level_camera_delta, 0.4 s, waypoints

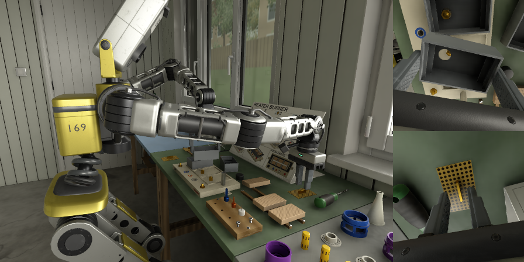R 365 361 719, -1 100 -1, -36 0 93, 26. L 34 283 866, 0 100 0, 99 0 14, 96. Base. Camera 398, 0 23 97, 100 1 0

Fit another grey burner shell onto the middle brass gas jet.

R500500500 L509534492500467500494 B500500500
